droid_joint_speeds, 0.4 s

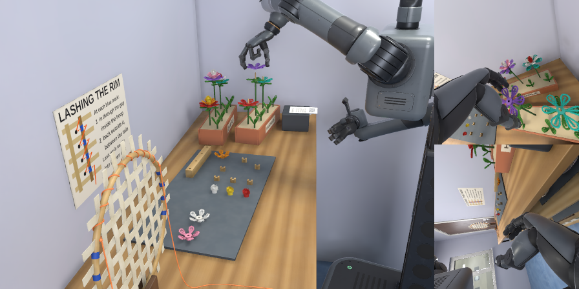R joints -43 15 -10 111 -75 83 -160, 217 -57 941, -34 83 44, 64 55 -53, 50, tips 17 13 124, 27 79 125, 6 80 125, -16 80 121. L joints 120 20 -98 62 -89 88 -83, 584 -99 1140, -1 1 -100, -82 -57 0, 75, tips 17 -1 124, 28 -91 125, 6 -93 125, -13 -41 58. Torso joints 682. Base. Camera -25 1328 1491, 45 -79 -41, -88 -47 -5

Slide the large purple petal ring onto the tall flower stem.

[0.00, 0.00, 0.00, 0.00, 0.00, 0.00, 0.00, 0.48, 0.000, 0.000, 0.000, 0.000, 0.000, 0.000, 0.000, 0.000, 0.000, 0.000, 0.000, 0.000, -0.01, 0.03, 0.00, 0.05, -0.01, -0.05, 0.00, 0.37, 0.000, 0.000, 0.000, 0.000, 0.000, 0.000, 0.000, 0.000, 0.000, 0.000, 0.000, 0.000, 0.000, 0.000, 0.000, 0.000]
